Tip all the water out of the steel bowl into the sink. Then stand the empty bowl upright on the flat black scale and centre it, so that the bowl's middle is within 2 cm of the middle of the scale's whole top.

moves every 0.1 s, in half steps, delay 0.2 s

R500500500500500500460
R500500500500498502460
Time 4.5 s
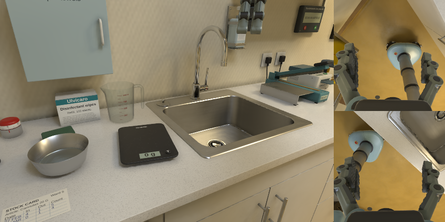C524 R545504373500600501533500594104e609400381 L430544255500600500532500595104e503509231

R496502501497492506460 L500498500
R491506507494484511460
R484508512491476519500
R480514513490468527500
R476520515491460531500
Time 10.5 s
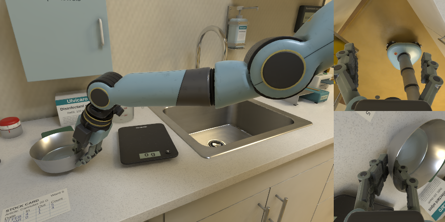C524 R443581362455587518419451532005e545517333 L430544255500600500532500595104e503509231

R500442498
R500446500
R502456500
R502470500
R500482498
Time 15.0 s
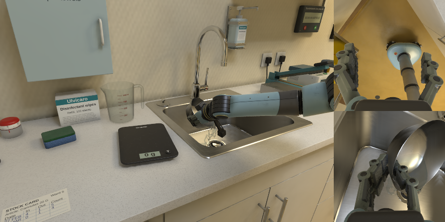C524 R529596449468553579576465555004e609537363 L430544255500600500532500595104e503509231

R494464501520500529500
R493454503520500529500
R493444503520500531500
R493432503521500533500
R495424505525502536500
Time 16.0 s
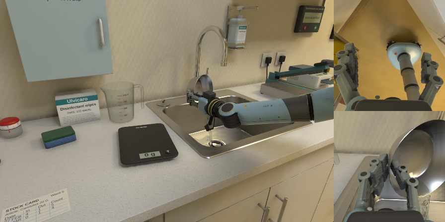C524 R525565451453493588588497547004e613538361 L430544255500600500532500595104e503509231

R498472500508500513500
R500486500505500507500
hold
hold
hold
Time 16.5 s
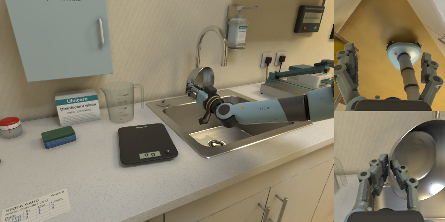C524 R524559451455481587588504547004e611538361 L430544255500600500532500595104e503509231

hold
hold
hold
R502496500
hold
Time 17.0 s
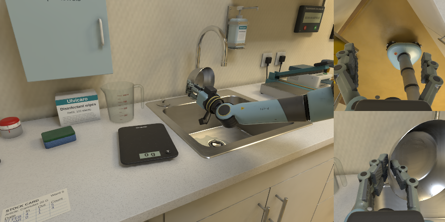C524 R524559451455481587588504547004e611538361 L430544255500600500532500595104e503509231

hold
hold
R498500502497500493500
R493500503494500487500
R491496505487498478500
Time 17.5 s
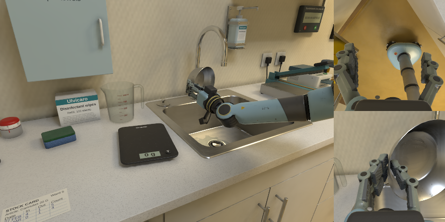C524 R524559452454482587588503547004e612538361 L430544255500600500532500595104e503509231

R488492502480494469500
R489488494477492462500
R492484487478490458500
R493480477476488454500
R495476465475486452500
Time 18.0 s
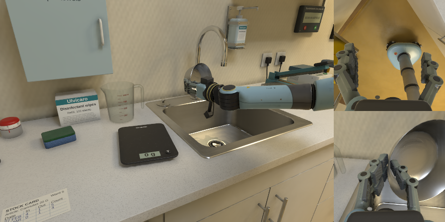C524 R521556451449516585583485553004e620533368 L430544255500600500532500595104e503509231

R495476453475484450500
R496474445477482450500
R493474434477480448500
R489476426479478448500
R481480420483478449500
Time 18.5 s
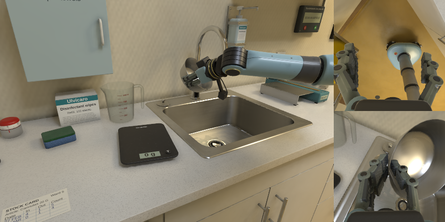C524 R520550438453553570564466569004e624525378 L430544255500600500532500595104e503509231

R476486418485476449500
R466492414487476450500
R458500413491474450500
R449510410493472450500
R441520406497468451500
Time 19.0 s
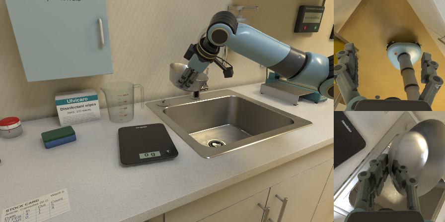C524 R511548413472581551522454586004e601533369 L430544255500600500532500595104e503509231

R436530402500464456500
R434540397502462462500
R441552404504460472500
R449564418504458484500
R464570440501460494500
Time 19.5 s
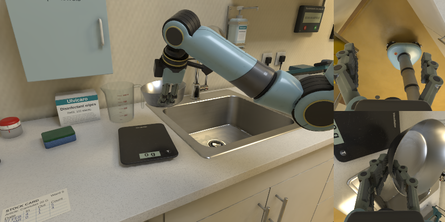C524 R496557390486588545480453586004e574537340 L430544255500600500532500595104e503509231

R480568461500468498500
R491560478500476500500
R498546488500484502500
R501530496500490502500
R502518498500494500500
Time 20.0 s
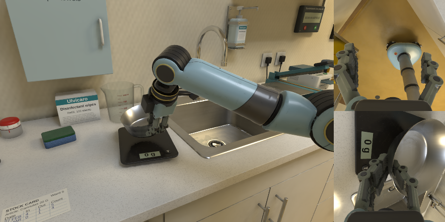C524 R490574380477589540455454577004e577540331 L430544255500600500532500595104e503509231

R502508500
hold
R502498500502500502500
hold
hold
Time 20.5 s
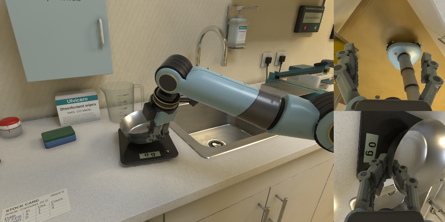C524 R490576380475589539453454575004e578541331 L430544255500600500532500595104e503509231

hold
R500500500497500504500
R500502498497500508500
R500504498497500510500
R500504500496500512500
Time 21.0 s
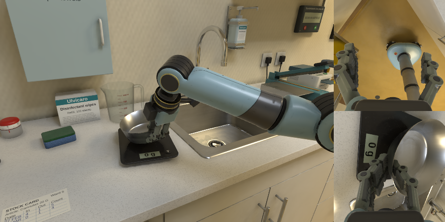C524 R490577380473588538455454576004e579541332 L430544255500600500532500595104e503509231

R500504500496500512500
R500504500496500512500
R500504498494500511500
R500504498494500511500
R500506500497500508500
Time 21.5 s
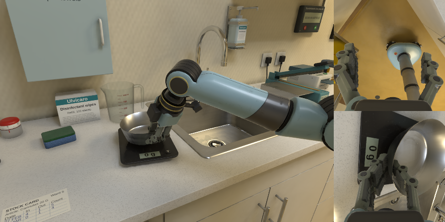C524 R489578379464587534459453578004e584543334 L430544255500600500532500595104e503509231

R500506500499500506500
R500504500
R502502500
R502502498
R502504498
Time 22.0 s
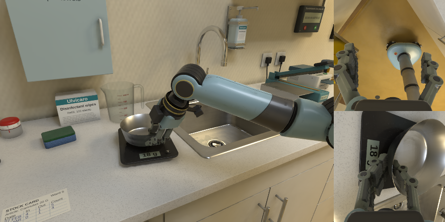C524 R489580380460586533462452579004e586543335 L430544255500600500532500595104e503509231

R500504498
R502498500
hold
hold
R500498500
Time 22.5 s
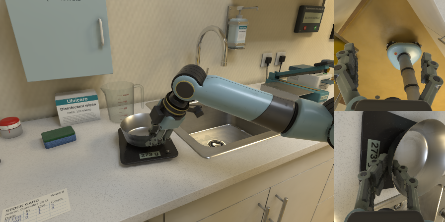C524 R490580379460586532462452579004e587543335 L430544255500600500532500595104e503509231

hold
hold
R500498500500500500530
hold
hold
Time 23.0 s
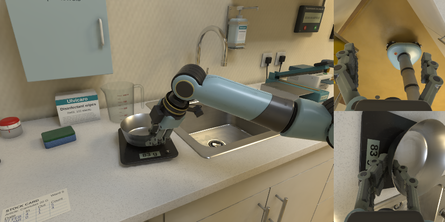C524 R489580379460586532462453579007e586543335 L430544255500600500532500595104e503509231

hold
R500500498
hold
R502494498
R503484496
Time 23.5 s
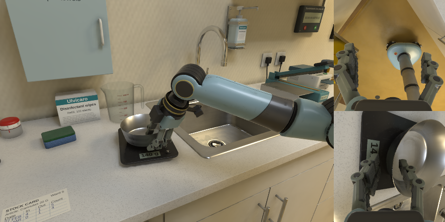C524 R489580379460586532462452579036e586543335 L430544255500600500532500595104e503509231

R505466493500500500540
R506444489500500500540
R506422485500500500540
R506404485500500500540
R506398487500500500540
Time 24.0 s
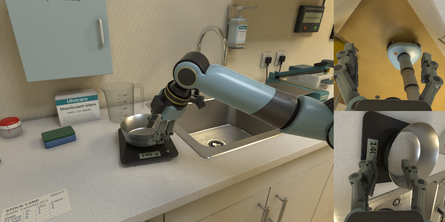C524 R491569377460586532462452579058e585543334 L430544255500600500532500595104e503509231

R503408490500500500533
R503426494
R502450498
R500472500
R500488500
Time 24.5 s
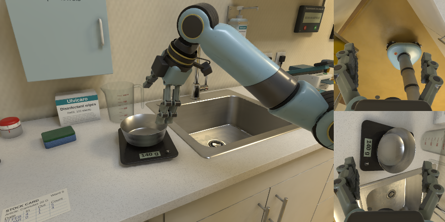C524 R491547375460586532462452579104e578540334 L430544255500600500532500595104e503509231

hold
hold
hold
hold
hold
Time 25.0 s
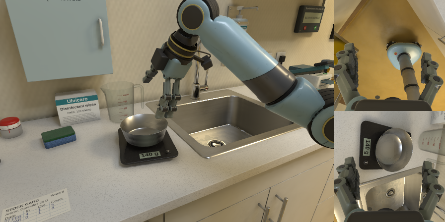C524 R491546375460586532462452579104e577540335 L430544255500600500532500595104e503509231

hold
hold
hold
hold
hold
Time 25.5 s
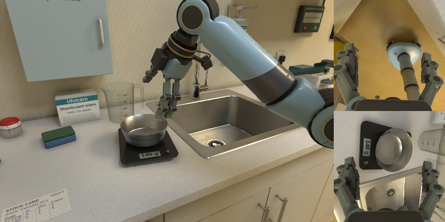C524 R491546375460586532462452579104e577540335 L430544255500600500532500595104e503509231

hold
hold
hold
hold
hold
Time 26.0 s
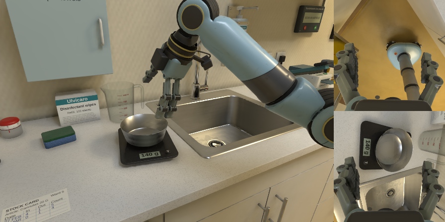C524 R491546375460586532462452579104e577540335 L430544255500600500532500595104e503509231

hold
hold
hold
hold
hold
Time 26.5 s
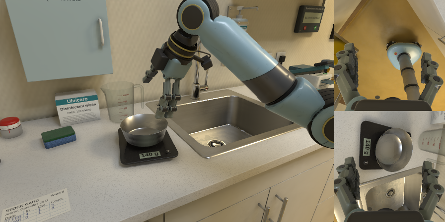C524 R491546375460586532462452579104e577540335 L430544255500600500532500595104e503509231

done
